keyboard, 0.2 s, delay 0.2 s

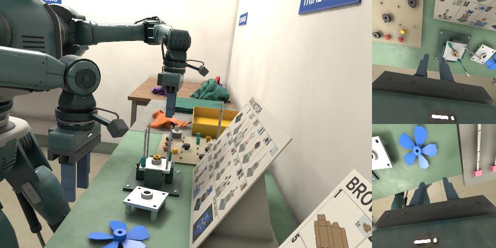R -172 296 551, 1 100 1, -14 1 -99, 43. L -23 234 954, -1 100 -1, -11 -1 -99, 27. Base. Camera 421, 3 27 96, 99 -11 0

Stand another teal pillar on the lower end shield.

L> d18 f7 w41
